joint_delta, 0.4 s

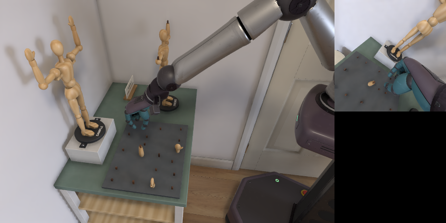R joints -35 51 -4 78 -12 15 20, 618 350 165, 1 -2 -100, 91 41 0, 8, tips 15 30 125, 15 63 125, 7 44 74, -10 40 66, -21 39 60. Torso joints 680. Camera 218 763 745, 41 -62 -67, -84 -55 -1

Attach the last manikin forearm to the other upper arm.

R484566486489509442521501t500500500i500500500m500500500r500500500l500500500
